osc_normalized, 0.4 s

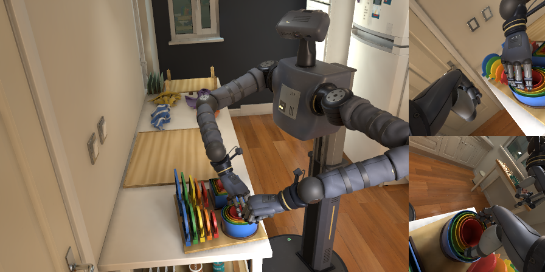R 441 187 96, 5 4 -100, -32 95 2, 80, tips 15 -1 124, 21 94 125, 4 94 125, -13 95 122, -27 92 108. L 480 344 172, 23 -25 -94, -81 48 -33, 0, tips 21 -44 80, 17 -47 124, 6 -43 75, -10 -40 66, -22 -38 60. Base. Camera 894 1074 894, -32 -84 -45, -92 38 -5

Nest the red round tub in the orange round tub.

[-0.033, -0.170, 0.246, -0.023, 0.083, -0.088, -0.67, 0.000, 0.000, 0.000, 0.000, 0.000, 0.000, 0.000, 0.000, 0.000, 0.000, 0.000, 0.000, 0.000, 0.000, 0.000, 0.000, 0.002, -0.001, 0.000, 0.000, 0.000, 1.00, 0.000, 0.000, 0.000, 0.000, 0.000, 0.000, 0.000, 0.000, 0.000, 0.000, 0.000, 0.000, 0.000, 0.000, 0.000, 0.000, 0.000, 0.000]
